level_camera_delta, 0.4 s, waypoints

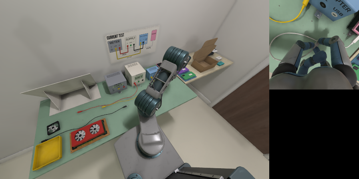R 303 678 650, -15 97 17, 96 11 24, 0, tips 0 -11 158, 31 0 159, 0 8 156, 24 0 99. Base. Head -28 51. Camera 736, 0 78 62, 100 0 0

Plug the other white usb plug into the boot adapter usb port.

R491497517526485515501t500511495i485500495m500486492r500500500 B500500500 E501500
